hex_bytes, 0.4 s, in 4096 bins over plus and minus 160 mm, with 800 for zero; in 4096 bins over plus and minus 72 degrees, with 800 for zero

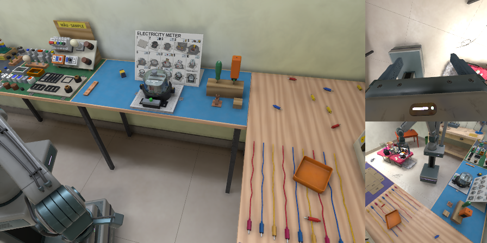R -259 647 189, 0 100 0, 15 0 -99, 110. Base. Camera 824, -4 72 69, 100 6 0

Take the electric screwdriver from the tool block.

8038097FE800800800000E0E7BC76A
